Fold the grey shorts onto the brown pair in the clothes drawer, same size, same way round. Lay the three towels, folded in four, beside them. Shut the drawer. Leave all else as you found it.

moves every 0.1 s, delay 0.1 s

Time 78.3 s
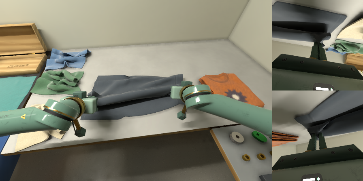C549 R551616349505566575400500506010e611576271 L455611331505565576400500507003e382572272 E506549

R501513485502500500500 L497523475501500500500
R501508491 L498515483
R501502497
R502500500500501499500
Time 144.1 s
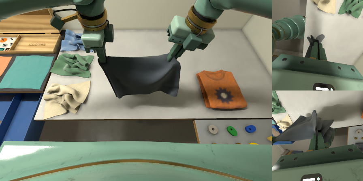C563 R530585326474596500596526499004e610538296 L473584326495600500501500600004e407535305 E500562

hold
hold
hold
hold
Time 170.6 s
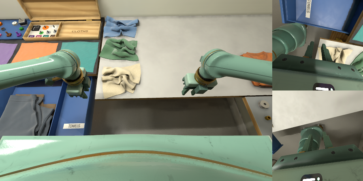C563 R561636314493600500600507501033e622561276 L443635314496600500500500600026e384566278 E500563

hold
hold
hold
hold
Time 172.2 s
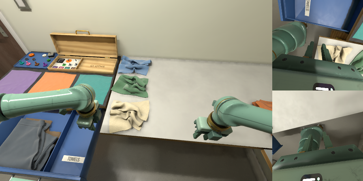C549 R570641303493600501599507489033e627565258 L454640317496600501512500599026e391571288 E507549

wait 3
B502500500
B507500500
B513500500
B518500500
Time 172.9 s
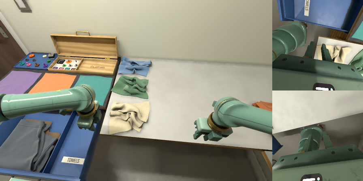C549 R570641303493600501599507489033e628565259 L454640317496600501512499599026e391571289 E507549

B522500500
B524500500
B526500501
B527500501
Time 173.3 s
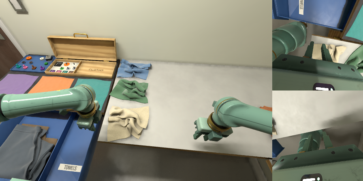C549 R570641303493600501599507489033e628565258 L454640317496600501512500599026e391571289 E507549

B526500500
B522500500
B519500500
B514500500
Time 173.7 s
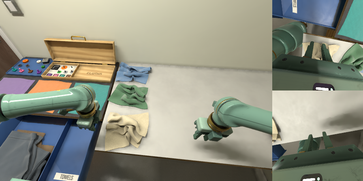C549 R570641303493600501599507489033e627565258 L454640317496600501512500599026e391571288 E507549

B508500500
hold
hold
hold
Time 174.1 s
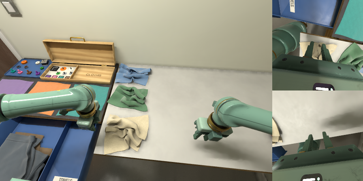C549 R570641303493600501599507489033e627565258 L454640317496600501512500599026e391571289 E507549

hold
hold
hold
hold
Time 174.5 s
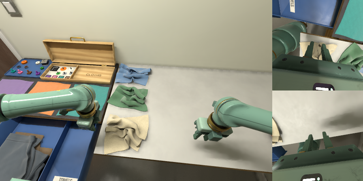C549 R570641303493600501599507489033e627565258 L454640317496600501512500599026e391571288 E507549

R494499504500508501500 L502499502501496499500
R487498509500515502500 L503498505501492499500
R484498511500518503500 L504498506501491499500
R485498510499518503500 L504498506501491498500
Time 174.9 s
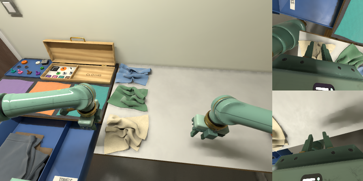C549 R566640306491600502595509471033e625566261 L455640319497600502503498600026e392571289 E507549

R486498510499517502500 L504498506501490498500
R486498510500517502511 L504499506501490498515
R486498510500518502500 L504499506502491498500
R485498510500518503500 L504499505502491499500
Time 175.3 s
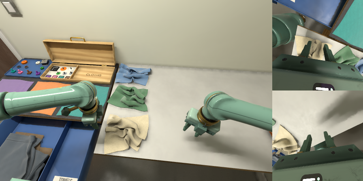C549 R560640311489599504584512446044e622568265 L457639322500600504488497599041e392571289 E507549

R486499510500518503500 L504499505501491499500
R486500509500518502500 L503499506501491498500
R487500509500518502500 L503499506501491498500
R486499509500517503500 L503500505501490498500
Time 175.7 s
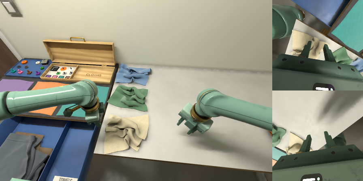C549 R553640315486599507565514426044e618570269 L458639324502600505475496597041e393571290 E507549

R487499509500517503500 L504500505502490498500
R487500509500518502500 L504500505502491499500
R487501509500518502500 L504500505501491499500
R487501509500518503500 L503500506501491498500
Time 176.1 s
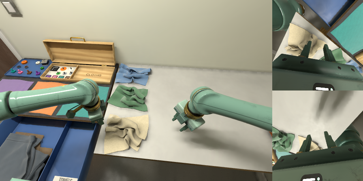C549 R548640319485598510543516411044e614572272 L460639327503600507461494592041e394572291 E507549

R487501508500517503500 L503500505501491498500
R487501508500517502500 L503500505501491499500
R488501508499518502500 L503501505502491499500
R488501508499518503500 L503501505502491498500
